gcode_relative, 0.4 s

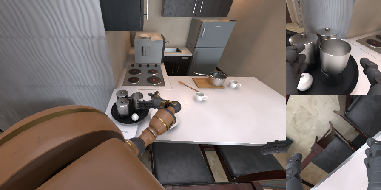R 699 -237 1114, 0 0 -100, 0 100 0, 126, tips 0 -75 145, 23 74 147, 0 74 147, -23 74 147. L 557 501 1098, -18 96 -21, 98 18 0, 112, tips 0 65 145, 23 -64 147, 0 -64 147, -23 -64 147. Camera 111 62 1643, 54 56 -63, 72 -70 0

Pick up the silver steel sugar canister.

T2 G91 G1 X2.7 Y1.6 Z-5.6 A-1.8 B-0.5 C0.0 S112.0
